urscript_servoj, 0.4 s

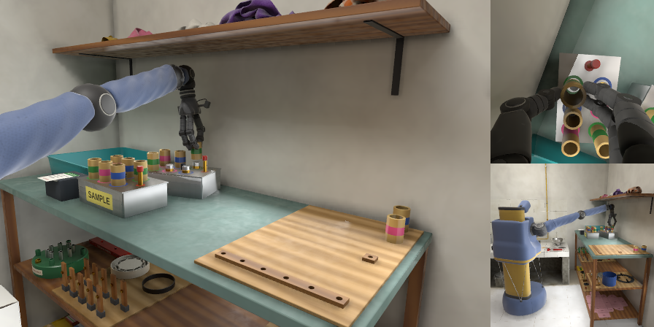R joints -61 138 -31 13 0 98 -1, 755 -1035 183, -13 -12 -98, -66 75 0, 34, tips 0 -29 176, 15 28 178, -15 28 178. Torso joints 390. Base. Camera -522 -526 372, 85 -49 -19, -50 -87 2
servoj([-1.0733, 2.4090, -0.5410, 0.2198, -0.0048, 1.7093, -0.0160])
rq_move(198)
set_thumb([0.000, -0.029, 0.176])
set_index([0.015, 0.028, 0.178])
set_middle([-0.015, 0.028, 0.178])
set_torso([0.390])
set_base([0.000, 0.000, 0.0000])

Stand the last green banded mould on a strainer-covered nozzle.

servoj([-1.0150, 2.4249, -0.5534, 0.3392, -0.0076, 1.6425, -0.0179])
rq_move(223)
set_thumb([0.000, -0.019, 0.173])
set_index([0.015, 0.019, 0.175])
set_middle([-0.015, 0.020, 0.176])
set_base([0.000, 0.000, -0.0001])
